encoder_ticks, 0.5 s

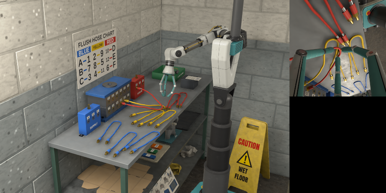R joints 80 57 -102 117 89 -59 -74, 478 -167 93, -6 33 -94, -65 71 29, 23, tips 0 -18 199, 16 10 200, -15 9 200. Torso joints 498. Base. Camera -649 1847 1027, 50 -78 -38, -84 -54 1
2959,2698,882,3374,3061,1375,1201,23,0,-18,199,16,10,200,-15,9,200,498,0,0,2048

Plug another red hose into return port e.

2942,2692,867,3342,3081,1398,1105,24,0,-18,200,16,10,200,-15,9,200,499,0,0,2048
